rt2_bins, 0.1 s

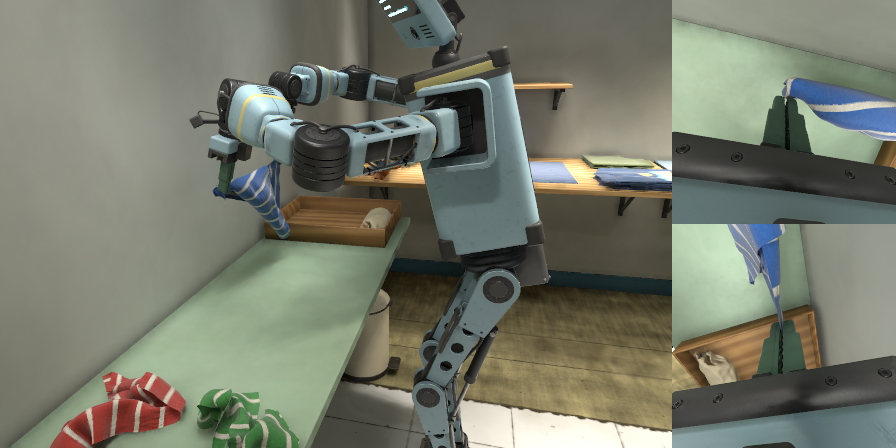R 516 41 284, 17 1 -99, 99 -1 17, 2. L 524 347 283, 28 1 -96, -1 -100 -1, 2. Base. Camera -32 1307 548, 27 -91 -32, -96 -28 -3

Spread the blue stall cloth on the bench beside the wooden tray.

0 128 128 128 128 128 128 254 128 128 128 129 114 127 255 128 128 128
